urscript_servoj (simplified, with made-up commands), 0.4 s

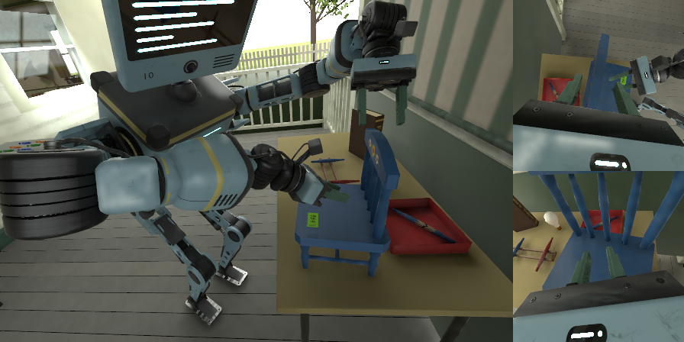R joints 148 29 -115 111 44 -30 -111, 604 16 180, 58 61 -54, 74 -67 3, 29. L joints 137 23 -66 67 -78 86 -21, 662 75 344, 21 -56 -80, -94 -35 0, 58. Torso joints 224. Base. Camera 723 -433 519, -53 68 -50, 82 55 -12
right: servoj([2.5825, 0.4987, -2.0038, 1.9359, 0.7766, -0.5201, -1.9382])
right: rq_move(188)
left: servoj([2.3969, 0.4060, -1.1448, 1.1645, -1.3670, 1.4941, -0.3738])
left: rq_move(120)
set_torso([0.224])
set_base([0.000, 0.000, 0.0000])

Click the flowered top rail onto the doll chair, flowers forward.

right: servoj([2.6146, 0.5914, -1.9351, 2.1034, 0.6876, -0.6356, -1.8636])
left: servoj([2.4979, 0.4013, -1.1149, 1.0591, -1.3263, 1.6150, -0.4115])
set_base([0.000, 0.000, 0.0001])
